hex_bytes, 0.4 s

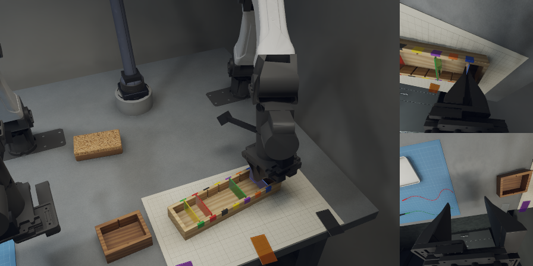R -293 541 391, 4 100 2, 90 -5 43, 75. L 125 626 575, 9 99 -13, 85 0 53, 1. Camera 656, 0 66 75, 100 0 0

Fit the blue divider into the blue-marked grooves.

8008008008008008000007F97FE7EE8087F47FFBBA
